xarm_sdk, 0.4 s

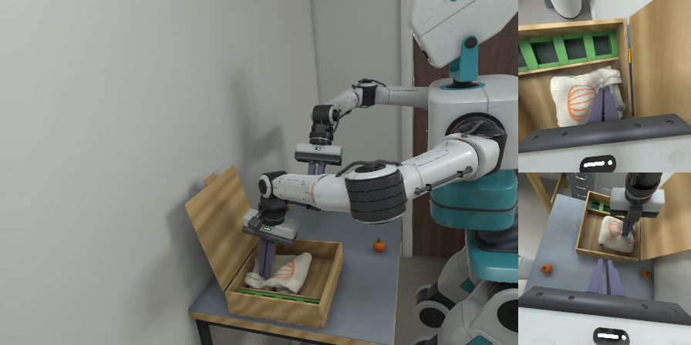R 439 165 149, 7 55 -84, 99 5 11, 9. L 521 348 30, 24 1 -97, 97 5 24, 2. Base. Camera 125 1075 609, 43 -84 -34, -90 -40 -14
right.set_servo_cartesian([438.8, 165.3, 148.7, 172.6, -32.6, 96.7])
right.set_gripper_position(61)
left.set_servo_cartesian([521.4, 348.4, 30.1, 166.3, 0.0, 92.8])
left.set_gripper_position(16)
base.move(0.0, 0.0, 0.0)

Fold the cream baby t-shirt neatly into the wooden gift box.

right.set_servo_cartesian([438.9, 165.4, 148.6, 172.6, -32.6, 96.7])
right.set_gripper_position(63)
left.set_servo_cartesian([517.0, 348.1, 28.3, 167.0, 0.0, 92.8])
left.set_gripper_position(3)
